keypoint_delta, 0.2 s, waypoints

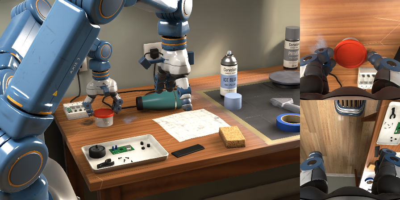R 47 417 1157, 0 100 0, -34 0 94, 115, tips 0 -72 116, 15 70 117, -15 70 117. L -191 651 1672, 0 100 1, -93 1 -36, 69, tips 0 48 116, 15 -43 117, -15 -44 117. Camera 712, -1 35 94, 100 3 0

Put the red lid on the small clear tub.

R500500500 L499506501515501504486501493t500495500i500503500m499503500
